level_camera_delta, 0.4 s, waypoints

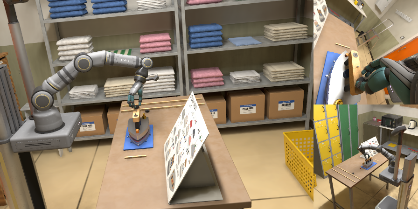R -156 567 1483, 0 100 0, -69 0 -72, 24, tips 18 23 104, 20 58 105, 6 62 105. Base. Camera 728, -3 36 93, 100 9 0

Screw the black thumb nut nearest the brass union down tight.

R500493505500476500512t494492500i500504499m499501500 B500500500
